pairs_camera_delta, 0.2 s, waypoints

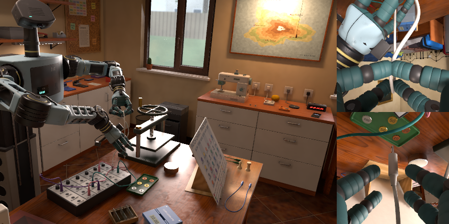R -188 170 1264, 57 71 42, -28 -31 91, 28, tips 18 -22 131, 19 22 131, -19 22 131, -19 -22 131. L -209 14 1261, 22 74 -64, 96 -3 29, 0, tips 19 4 110, 19 -6 110, -19 -6 129, -19 7 129. Base. Camera 1509, 6 -95 -30

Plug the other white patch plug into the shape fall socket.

R: position x=+0 y=+0 z=+0 grip=-9 thumb thumb_x=+0 thumb_y=+5 thumb_z=+0 index index_x=+0 index_y=-4 index_z=+0 middle middle_x=+0 middle_y=-5 middle_z=+0 ring ring_x=+0 ring_y=+5 ring_z=+0 | L: position x=+0 y=+0 z=+0 thumb thumb_x=+0 thumb_y=-14 thumb_z=-13 index index_x=+0 index_y=+21 index_z=-23 middle middle_x=+0 middle_y=+4 middle_z=-1 ring ring_x=+0 ring_y=-4 ring_z=-2 | base forward=+0 left=+0 turn_left=+0.0
